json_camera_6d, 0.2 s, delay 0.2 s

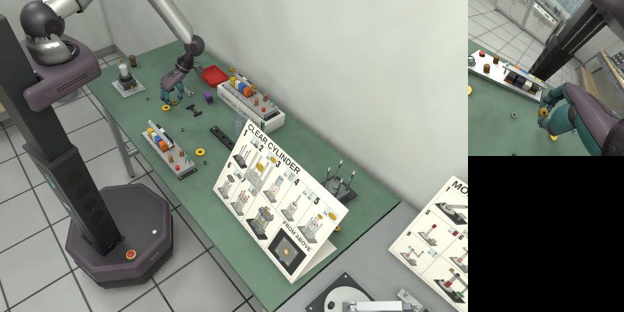R -236 -216 1365, 1 66 75, -88 36 -31, 15, tips 15 31 124, 24 62 126, 6 61 125, -10 43 56, -22 42 51. Base. Camera 1009, 0 -66 -75
{"arm": {"position": [-0.236, -0.216, 1.365], "rotation": [0.470, 0.661, -0.586, -0.883, 0.357, -0.305], "gripper": 0.015, "thumb": [0.015, 0.031, 0.124], "index": [0.024, 0.062, 0.126], "middle": [0.006, 0.061, 0.125], "ring": [-0.010, 0.043, 0.056], "little": [-0.022, 0.042, 0.051]}, "base": [0.000, 0.000, 0.000]}

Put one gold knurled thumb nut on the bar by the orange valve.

{"arm": {"position": [-0.243, -0.109, 1.273], "rotation": [0.921, 0.289, -0.262, -0.390, 0.674, -0.627], "gripper": 0.001, "thumb": [0.017, 0.049, 0.119], "index": [0.022, 0.052, 0.123], "middle": [0.006, 0.054, 0.122], "ring": [-0.010, 0.043, 0.056], "little": [-0.021, 0.041, 0.052]}, "base": [0.000, 0.000, 0.000]}
